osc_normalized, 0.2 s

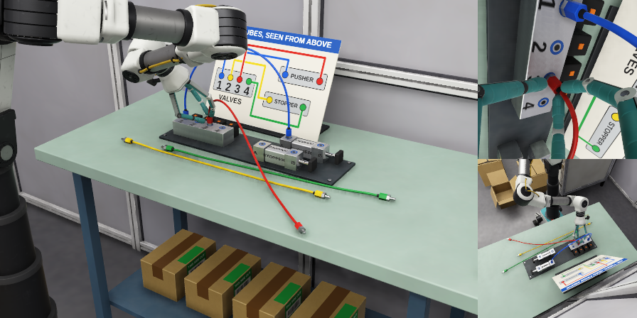R 641 -165 87, 53 -26 -81, 72 -35 59, 16, tips 0 -20 199, 9 6 200, -9 7 200. Base. Camera -763 -1052 759, 78 44 -44, 48 -88 -3

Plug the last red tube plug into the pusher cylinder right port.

[-0.054, 0.015, 0.045, 0.000, 0.000, 0.000, 0.82, 0.000, 0.000, 0.000, 0.000, 0.000, 0.000, 0.000, 0.000, 0.000, 0.000, 0.000, 0.000]
